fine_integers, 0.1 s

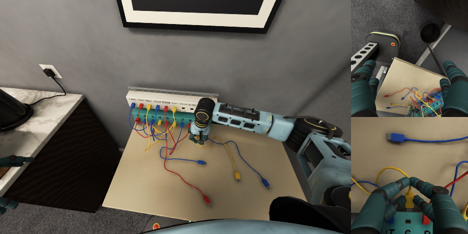R 443 -178 866, 4 -2 -100, 24 97 -1, 0, tips 19 -6 131, 19 6 132, -19 13 130, -19 -13 130. L 303 439 1021, 5 -26 -96, 99 16 1, 112, tips 19 66 131, 19 -66 131, -19 -66 131, -19 66 131. Base. Camera 128 -12 1446, 63 -11 -77, -17 -99 0
44306,-17806,86621,3758,30814,-171,0,1881,-557,13118,1857,618,13189,-1857,1259,12997,-1857,-1277,12984,30318,43938,102102,18893,22298,-2489,11170,1854,6622,13077,1857,-6603,13085,-1857,-6604,13077,-1857,6598,13091,0,0,0

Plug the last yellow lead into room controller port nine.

46716,-18372,85748,4493,30660,-187,20,1882,2216,11214,1857,-3437,9905,-1857,-2359,10432,-1857,2284,10513,30309,43919,102088,18895,22297,-2500,11170,1855,6618,13081,1857,-6595,13092,-1857,-6595,13084,-1857,6589,13098,9,-2,0
